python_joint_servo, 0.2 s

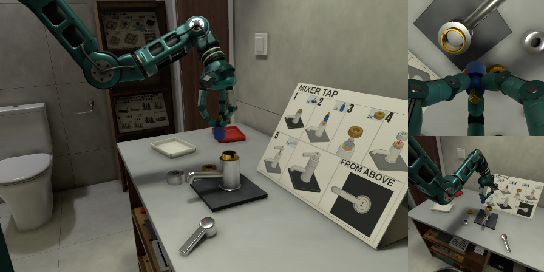R joints 29 24 91 -34 -93 -127, 448 -278 1012, 0 0 -100, 2 100 0, 15, tips 0 -16 151, 13 8 151, -13 8 152. Torso joints 824. Camera -126 -830 1229, 65 70 -31, 72 -69 -4
arm.servo_j([0.513, 0.426, 1.588, -0.600, -1.627, -2.219])
arm.gripper.move(0.015)
arm.move_thumb(0.000, -0.016, 0.151)
arm.move_index(0.013, 0.008, 0.151)
arm.move_middle(-0.013, 0.008, 0.152)
torso.move(0.824)

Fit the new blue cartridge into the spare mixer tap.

arm.servo_j([0.586, 0.469, 1.503, -0.619, -1.611, -2.166])
arm.gripper.move(0.000)
arm.move_thumb(0.000, -0.001, 0.143)
arm.move_index(-0.006, -0.005, 0.138)
arm.move_middle(0.007, -0.005, 0.139)
